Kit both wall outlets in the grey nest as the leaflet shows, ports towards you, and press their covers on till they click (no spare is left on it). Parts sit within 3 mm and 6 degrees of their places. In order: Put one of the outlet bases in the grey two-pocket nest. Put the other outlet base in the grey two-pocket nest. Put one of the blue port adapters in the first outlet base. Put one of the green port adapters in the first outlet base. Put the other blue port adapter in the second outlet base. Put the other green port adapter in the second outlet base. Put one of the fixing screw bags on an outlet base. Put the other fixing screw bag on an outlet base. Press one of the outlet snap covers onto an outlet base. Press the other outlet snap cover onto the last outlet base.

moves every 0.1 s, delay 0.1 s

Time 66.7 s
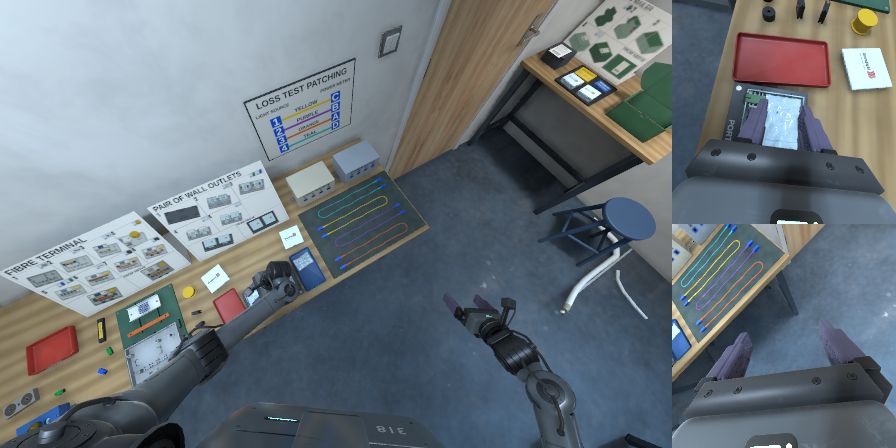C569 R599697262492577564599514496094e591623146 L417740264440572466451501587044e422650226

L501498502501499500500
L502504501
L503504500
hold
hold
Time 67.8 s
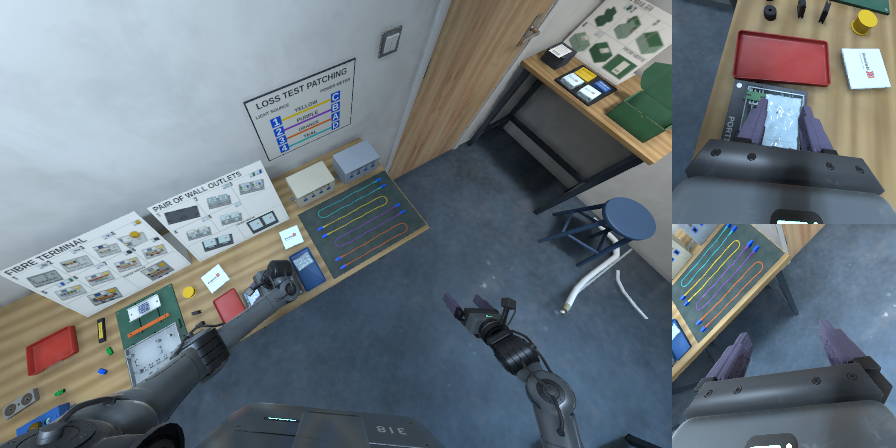C569 R599697262492577564599514496094e591623146 L417740265440573466450500587056e423650227

L500498500
L500491501
L503484504500503500506
L511483512500516500500
L519487518499529500500
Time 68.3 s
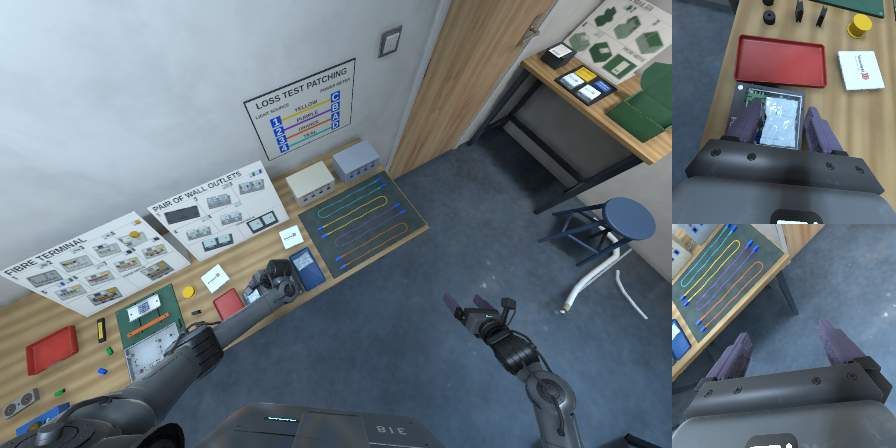C569 R598697263492577564599514496094e591623146 L418736266439573469455500589062e416648230

L521492519499537500500
L519496519500540501500
L518498519500541501500
L520498519500541500500
L521498519500541500500
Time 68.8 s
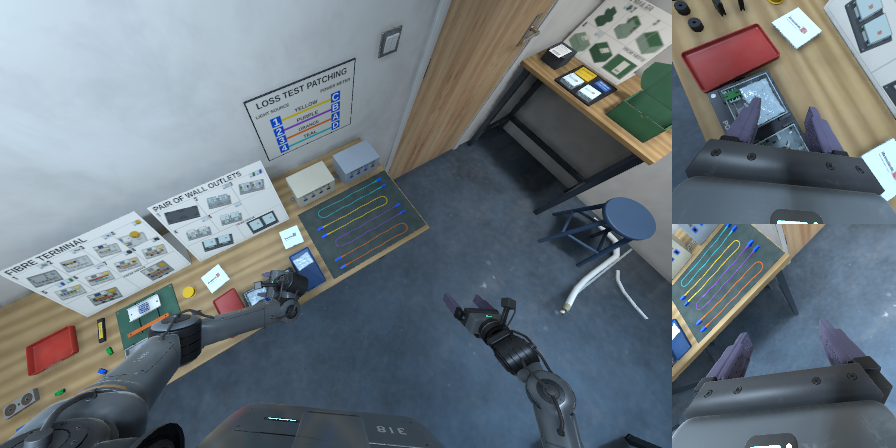C569 R599697262492577564599514496094e591623146 L429732277433572518526500597062e407643237

L521499519500541500500e485489512
L522500519500541500500
L523500518500541500500
L522500518500541499500
L522501518500541499500
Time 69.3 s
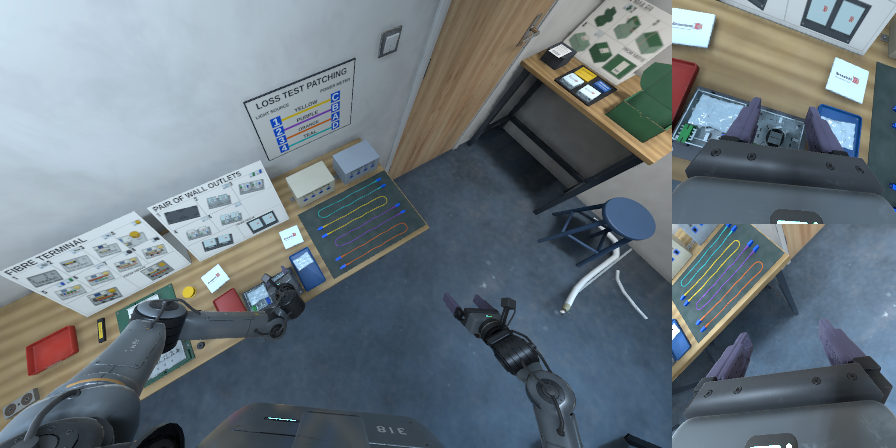C569 R599697262492577564599514496094e591623146 L441732287464572560586501550062e398635244

L522501517500541500500
L523501517500541499500
L523502517500541499500
L523504516500541499500
L523505515500541499500
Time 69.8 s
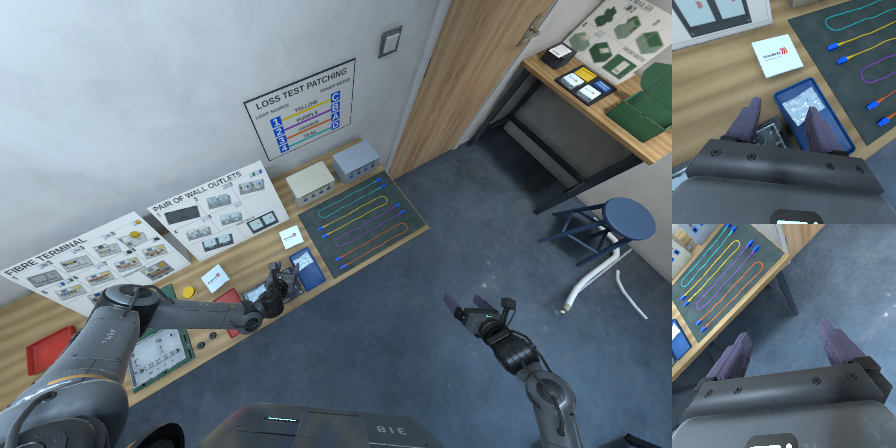C569 R598697262492577564599514496094e591623146 L454733296517572568597501475062e389625252

L521506514500540499500
L517507512500535499500e505491516
L512507509500527500500e507496511
L507506504500517500500
L503504502500509500500
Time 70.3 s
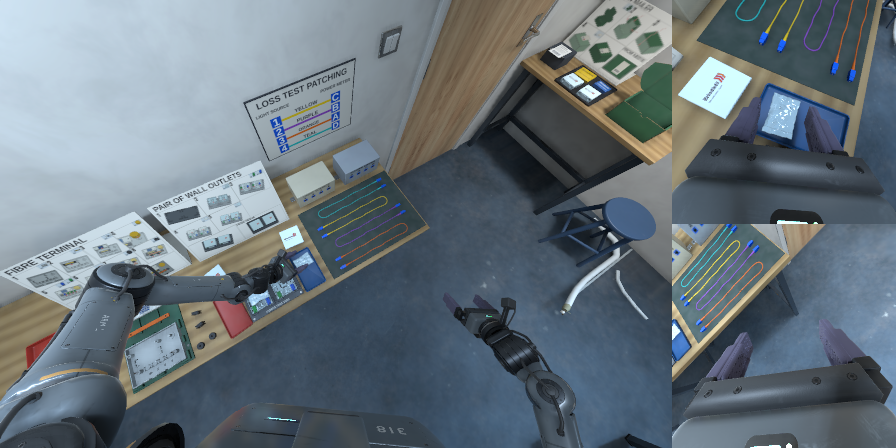C569 R599697262492577564599513496094e591623146 L463737301554571545564500423062e392620260

L501502501
hold
hold
hold
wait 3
L503507502
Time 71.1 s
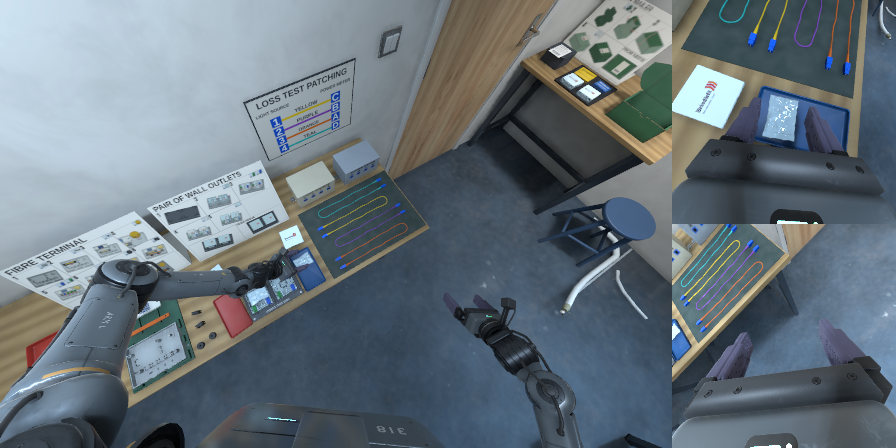C569 R599697262492577564599514496094e591623146 L463738302556571542560500420062e392620260

L506513504500501500500
L507515503
L505514503500501499500
L502513501
L500510500
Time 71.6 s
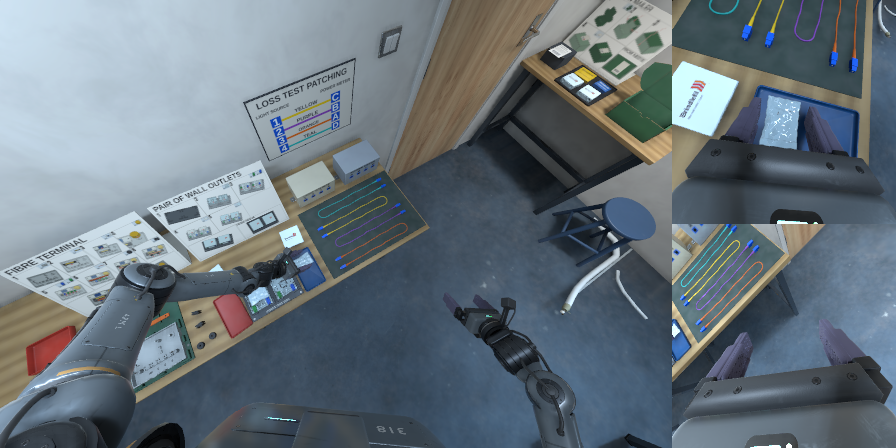C569 R599697262492577564599513496094e591623146 L466745303557571541559500419062e399626259

L500506499
hold
L500501500500500501482
hold
hold
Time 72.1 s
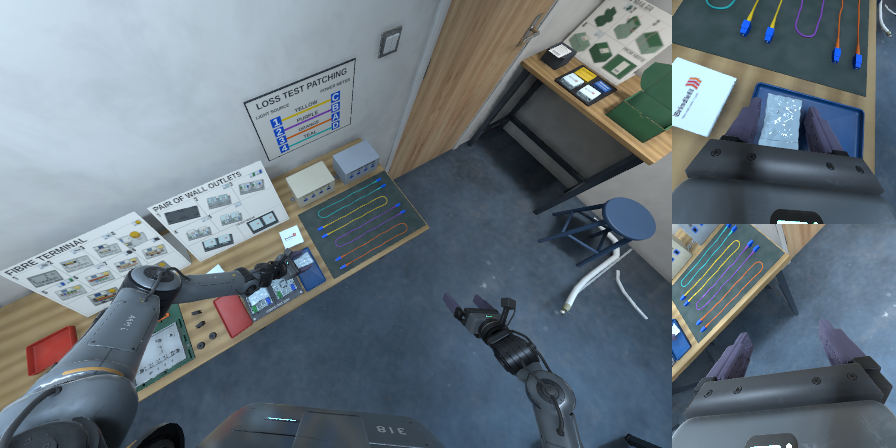C569 R599697262492577564599514496094e591623146 L466746303557571541559500419062e400627258

hold
hold
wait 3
L500499500
L500495500
L500488500
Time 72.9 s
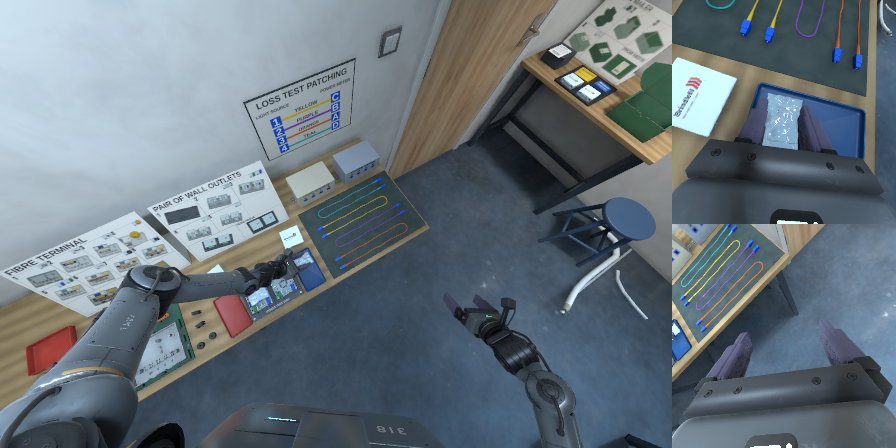C569 R599697262492577564599514496094e591623146 L466745303557571541559500419044e400627259

L499483500
L499484500
L500488500
L501494500
hold
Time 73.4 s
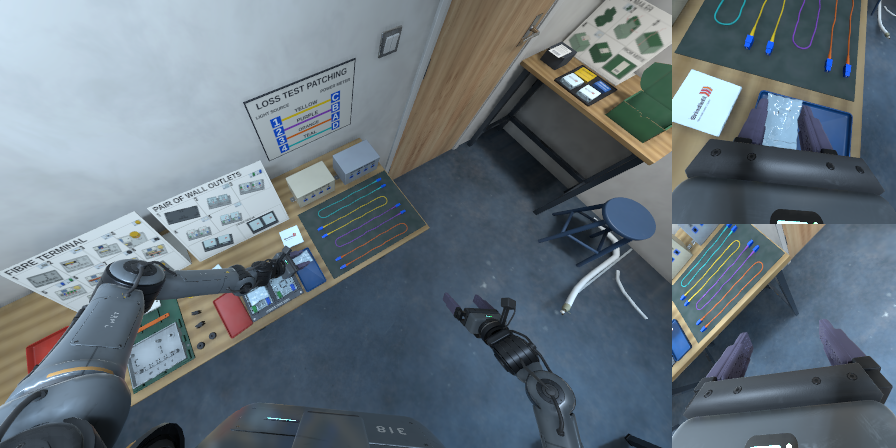C569 R599697262492577564599514496094e591623146 L466738303557571541559500419044e394621261

hold
hold
hold
hold
hold
L498496498500496500500
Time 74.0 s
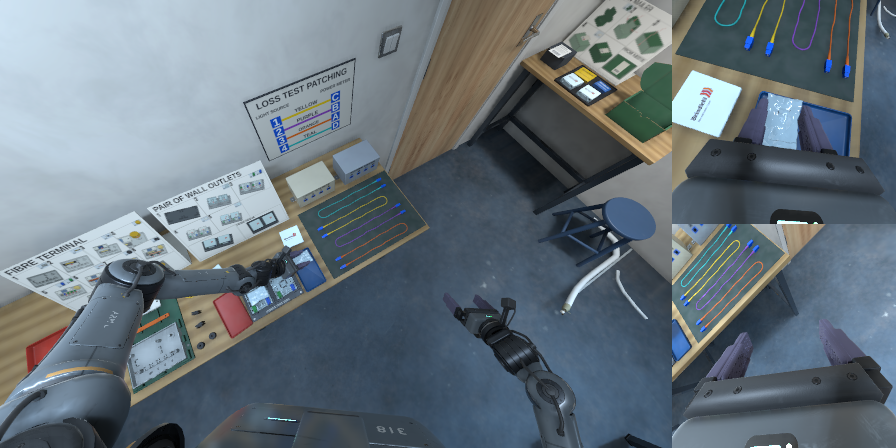C569 R599697262492577564599513496094e591623146 L466738303557571541559500419044e394621261

L495492497500490500500
L492493495500480500500
L491495494500471500500
L491497492500465500500
L489497493500462500500e507520481
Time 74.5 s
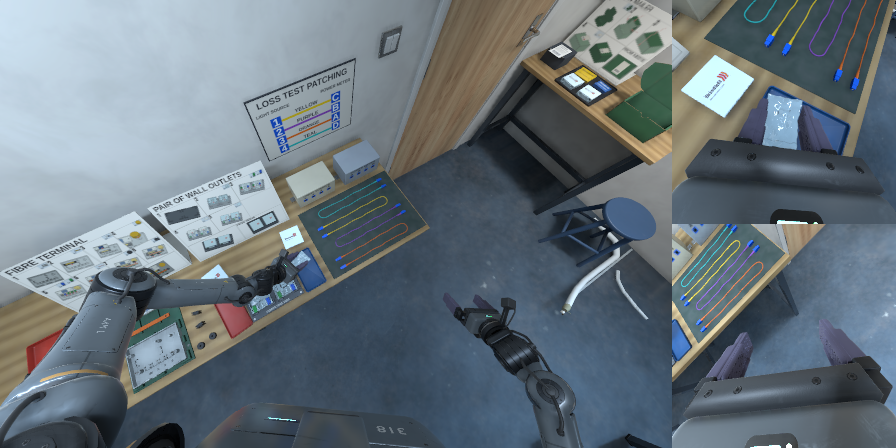C569 R599697262492577564599514496094e591623146 L462735301539571558583500444044e391625253

L488498493500461500500e514522483
L489499492501461500500e520524483
L489499491501461500500e525524484
L489499491500461500500e528522487
L488500491500461500500
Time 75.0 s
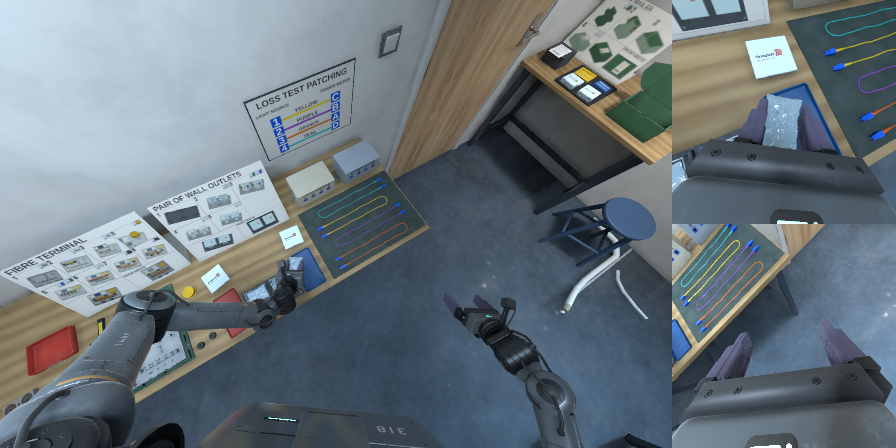C569 R599697262492577564599513496094e591623146 L456734296491571570599500514044e401637245

L489500490500461501500
L489500489500461501500
L490500490500461500500
L489501490500461501500
L490501489500461501500
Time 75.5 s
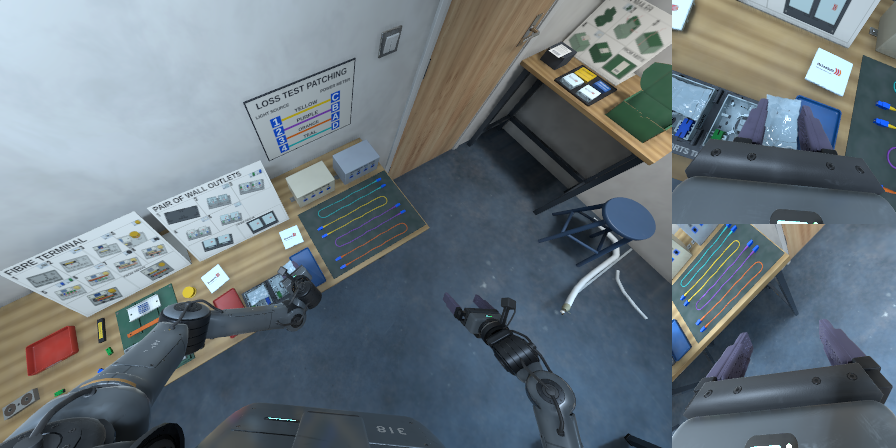C569 R599697262492577564599513496094e591623146 L449734291446572545564500577044e419645240

L491501489501461500500
L491501489500462500500
L491502489500462501500
L492502489500462501500
L492503488500463500500e532498503
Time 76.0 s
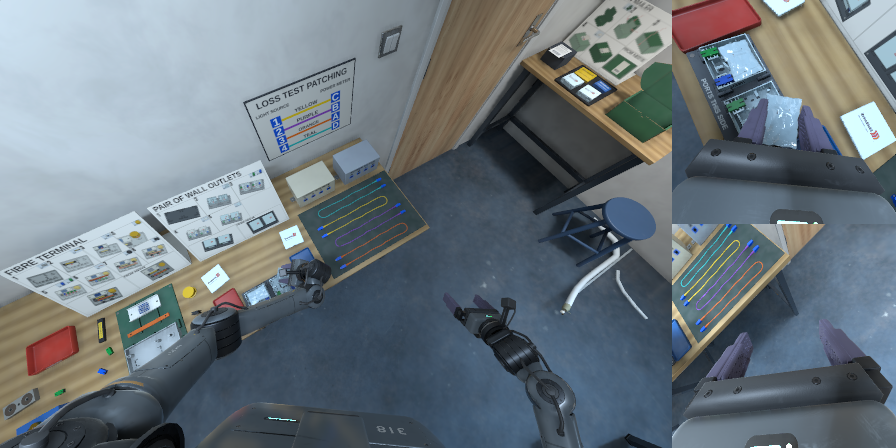C569 R599697262492577564599513496094e591623146 L444735284430571497495500600044e436647239

L492505488500467500500
L493507489500477500500
L493509491500487500500
L494509494500494500500
L497507497
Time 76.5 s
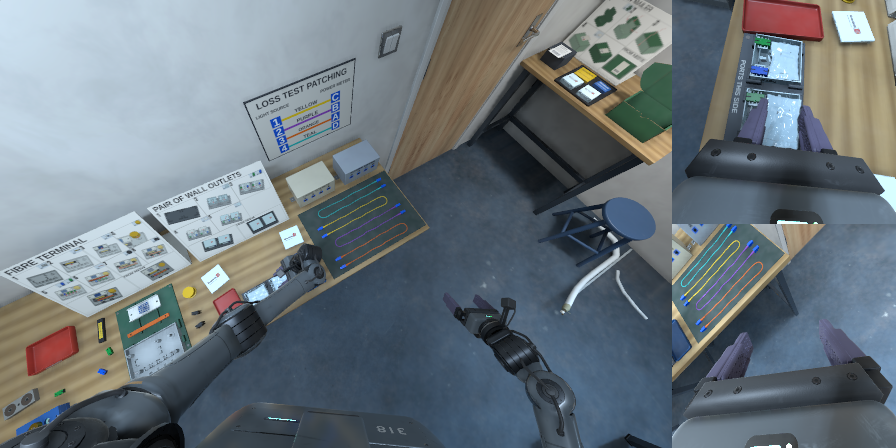C569 R598697262492577564599514496094e591623146 L440739278438571466452500588044e445646240

L499504500
hold
hold
hold
L500500500500500500512
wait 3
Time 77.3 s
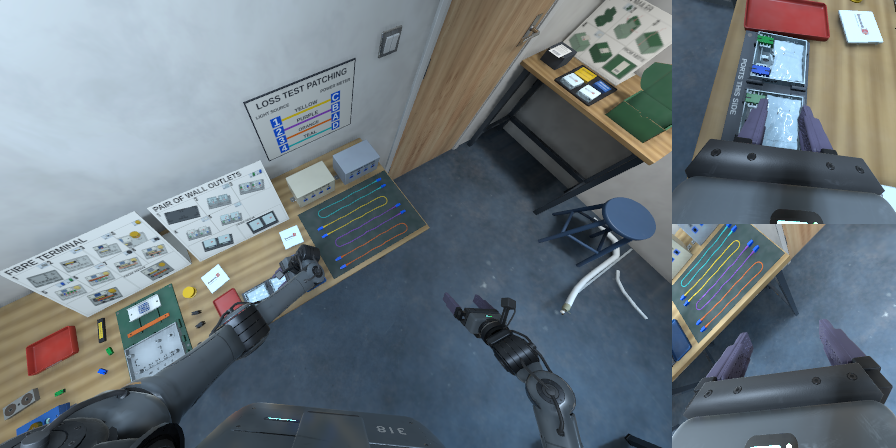C569 R599697262492577564599514496094e591623146 L440741278438571466452500588044e446646240

hold
hold
L500495500
L500488500
L500484509500507500538
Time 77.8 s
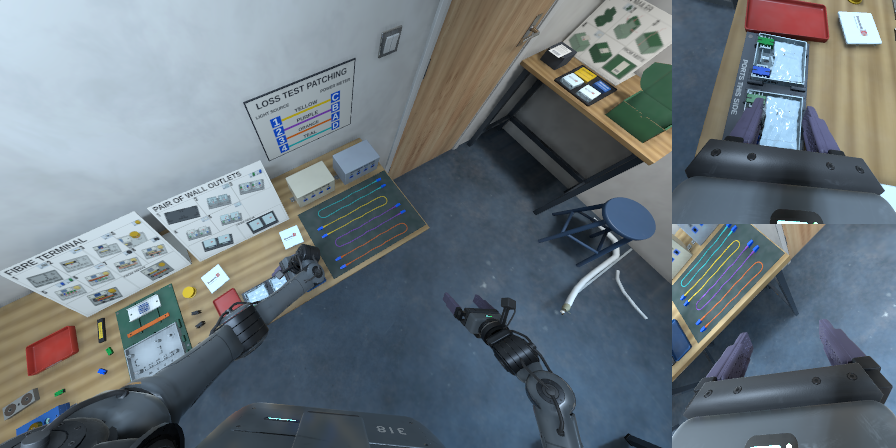C569 R599697262492577564599514496094e591623146 L440738278438571466452500588056e443646240

L502484525500518500500
L504486538500527501500
L505491543500534501500
L505496543500538501500
L504499543500539500500
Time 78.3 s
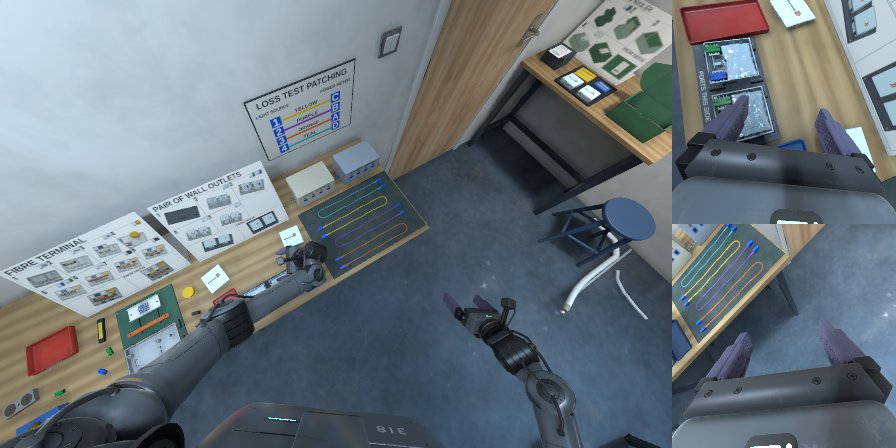C569 R599697262492577564599514496094e591623146 L442732297429570502502500600094e435645244

L505500544500539500500e481499502
L506501544500539500500
L507504543500539500500
L506506543501539500500
L506508539501536500500
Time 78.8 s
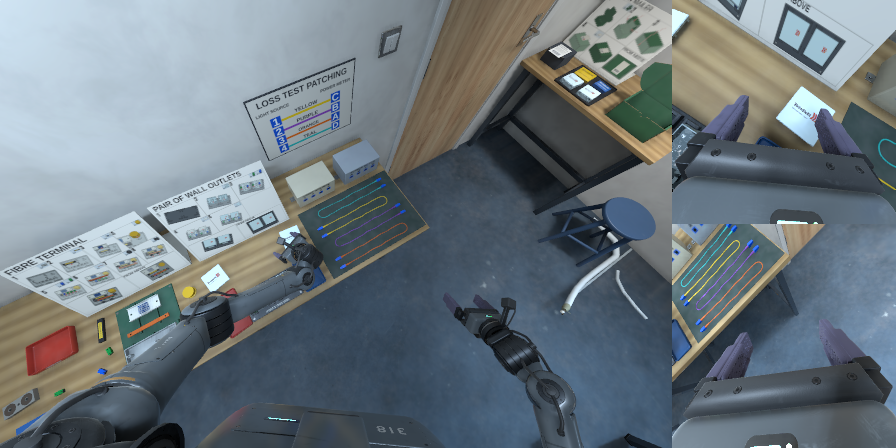C569 R599697262492577564599514496094e591623146 L445733321448570549569501573094e423644245

L506511532501532499500
L505511522501524499500
L502510511500514499500
L502506504500506499500
L500502501500502500500
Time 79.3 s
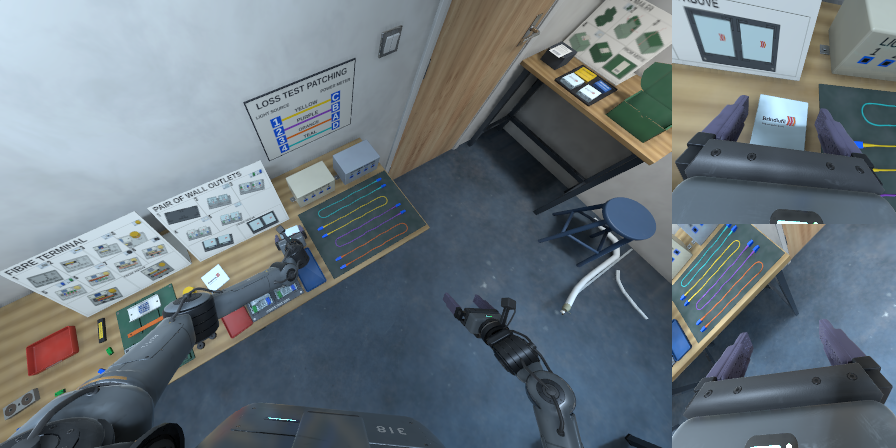C569 R599697262492577564599513496094e591623146 L447738331470570565591500542094e418642246

hold
hold
hold
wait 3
L500504500
L501509500
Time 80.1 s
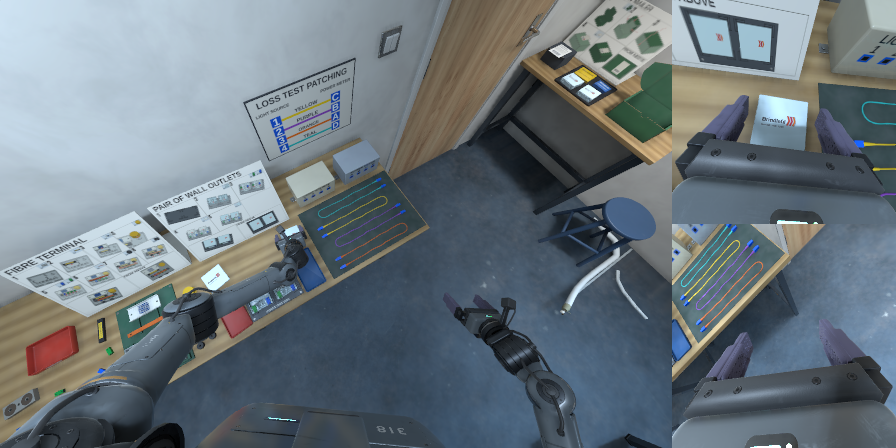C569 R599697262492577564599514496094e591623146 L447739331470570565591500542094e418642246

L502512500
L502513499
L501511499500499500500
L500508500
L500504501
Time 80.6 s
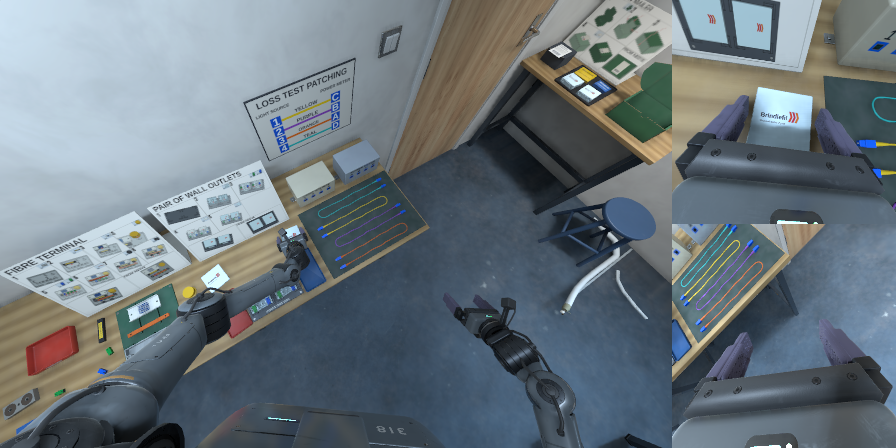C569 R599697262492577564599513496094e591623146 L448745331469570565590500543094e425643247

L499501500
hold
L500500500500500500481
hold
hold
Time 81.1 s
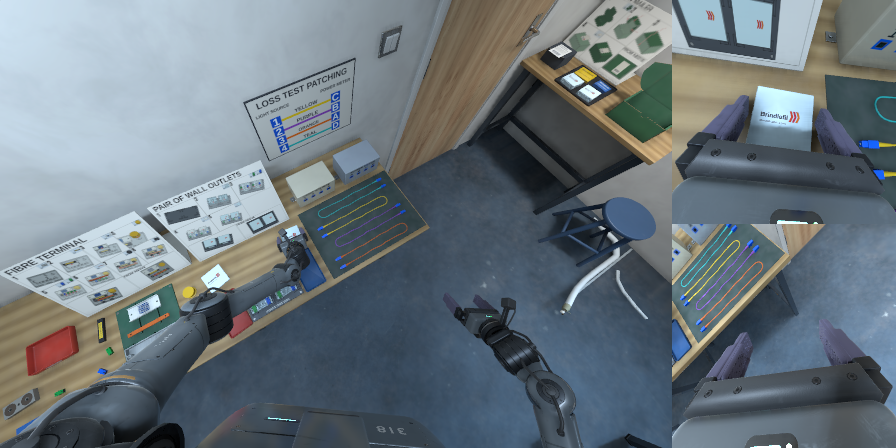C569 R599697262492577564599514496094e591623146 L447745331469570565590500543093e426643247

hold
hold
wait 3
L500492499
L501484496
L501480481500499500500
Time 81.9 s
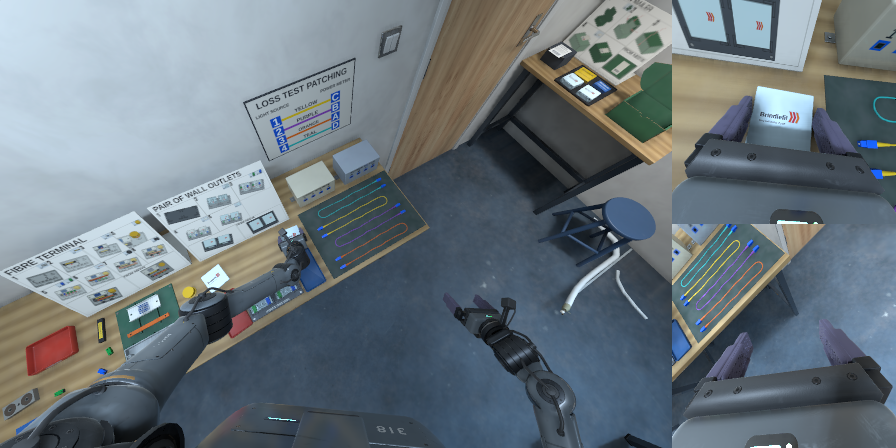C569 R599697262492577564599513496094e591623146 L448743331469570565590500543085e421643246

L503480463
L504485449500498500500
L505491444500497500500
L506495442500496500500
L505498442500496501500
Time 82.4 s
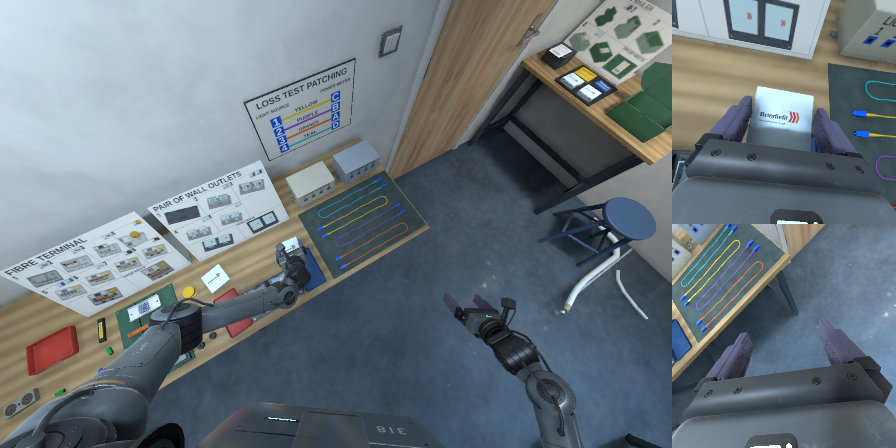C569 R599697262492577564599514496094e591623146 L450734307468570564589500546085e409642239

L504501447500497501500
L504503454500497500500e510507490
L503504469
L502505483
L500503494
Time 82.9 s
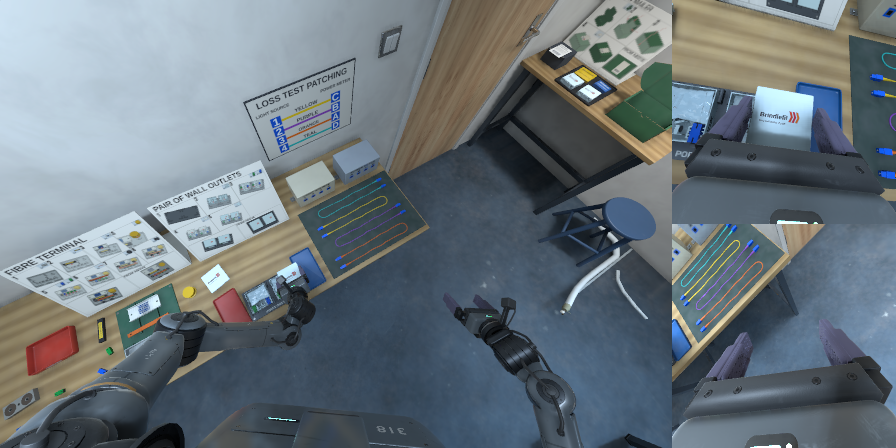C569 R599697262492577564599513496094e591623146 L452735284465570562587500550085e412645235

hold
hold
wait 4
L496501499501500500500
L492502497501499499500
L487503494501499498500
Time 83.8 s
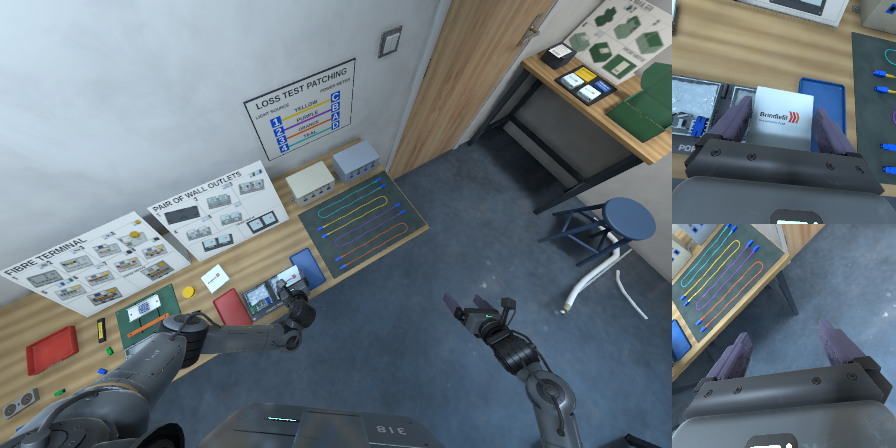C569 R599697263492577564599513496094e591623146 L451736283464570562586499550085e411645234

L484503493502500497500
L484503493
L486503493501500498500
L493505496
L497506499
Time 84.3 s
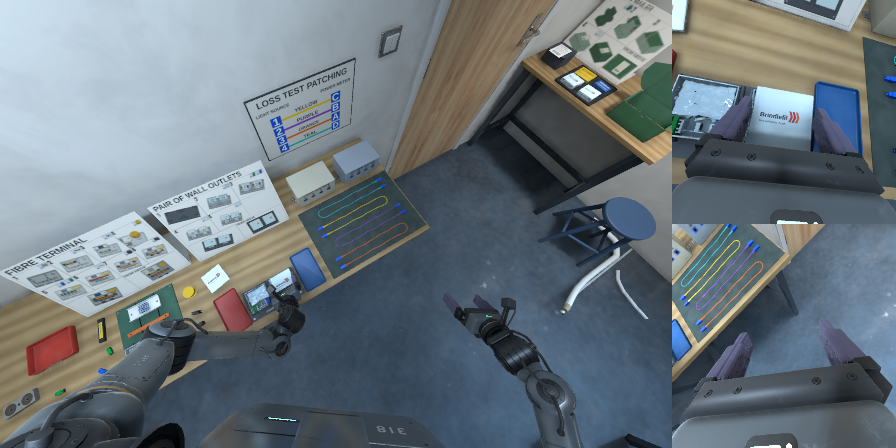C569 R599697262492577564599514496094e591623146 L443738279467570564586494551085e405644231

L500504500
L499502500500500501500
L499502499498500503500
L501503500497500504500
L501502501498500504500
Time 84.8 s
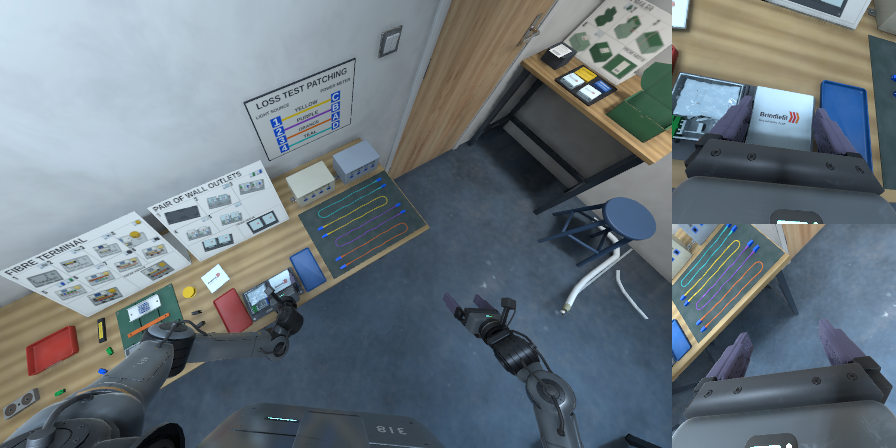C569 R599697262492577564599514496094e591623146 L443740279465570563586498551085e406644231

L500501500
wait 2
L500502500
L500503500
L500505500
L500506500
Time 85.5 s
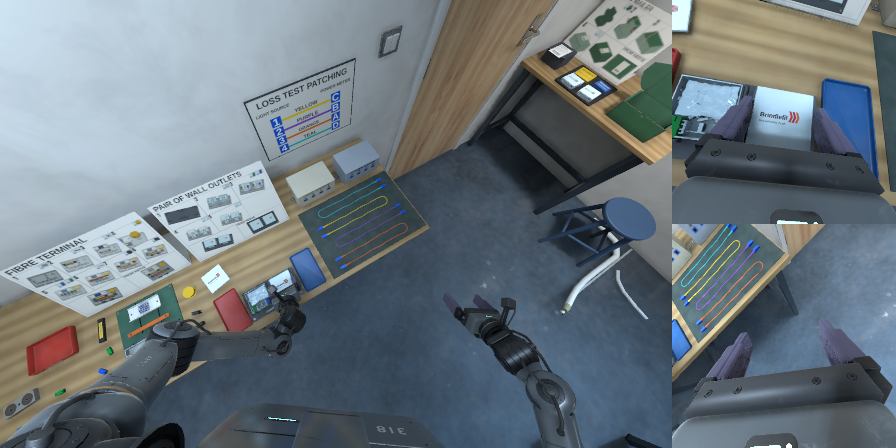C569 R598697263492577564599514496094e591623146 L443740279463569562586500551085e408645231

L500507500
L500508500
L500508500
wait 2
L500504500
L500501500499500499510
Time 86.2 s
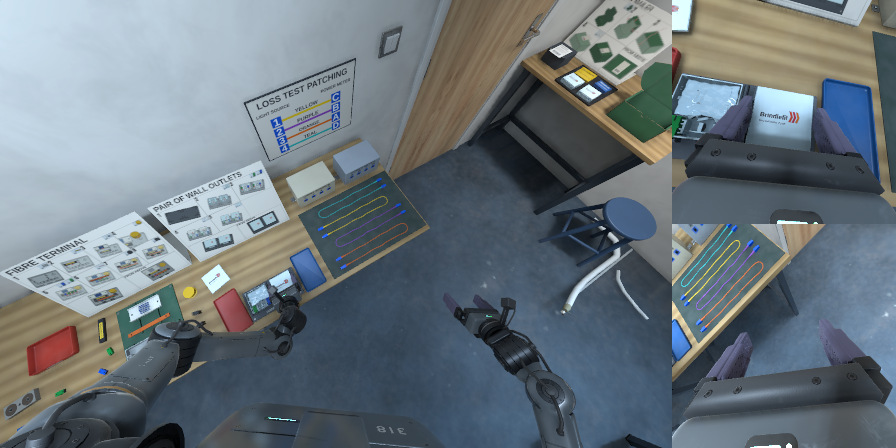C569 R598697263492577564599514496094e591624146 L443741279463569562586500551085e408645231

L500500500
hold
hold
hold
hold
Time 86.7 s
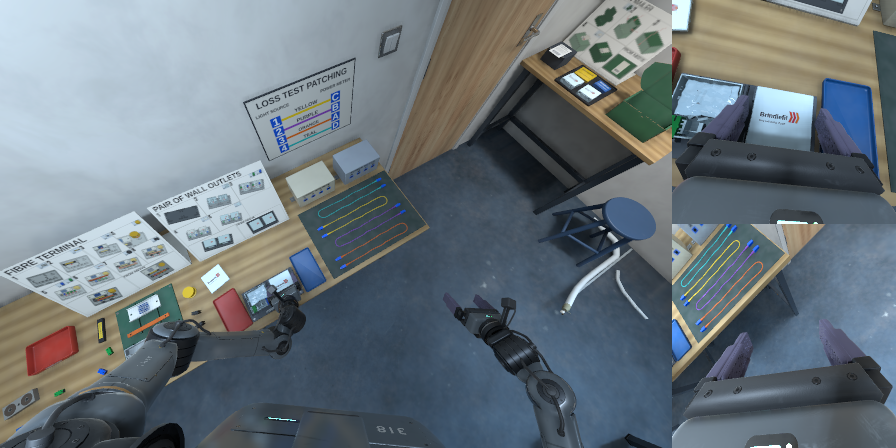C569 R599696262492577564599514496094e591623146 L443740279463570562586500551094e407645231

L500499500
L499493500
L495486501
L478484502500499500500
L459486504500497500500
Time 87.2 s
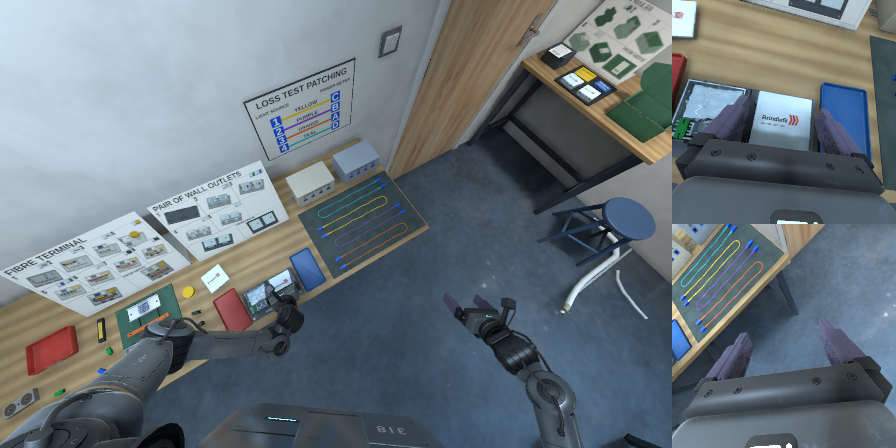C569 R599696263492577564599513496094e591623146 L439736279463570561586500551094e402642232

L447490504500495500500
L444493504500495500500
L443496504499495500500
L442498505499494499500
L442500505500494499500
